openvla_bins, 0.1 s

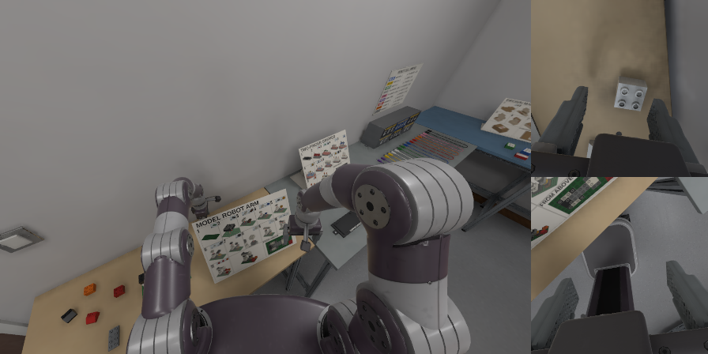R 123 223 634, 0 72 69, 100 -1 1, 94. L -319 225 953, 0 72 69, -19 -68 71, 65. Base. Camera 868, 0 -72 -69

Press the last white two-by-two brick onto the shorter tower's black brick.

128 128 128 128 128 128 255 128 128 128 128 128 128 175 128 128 128
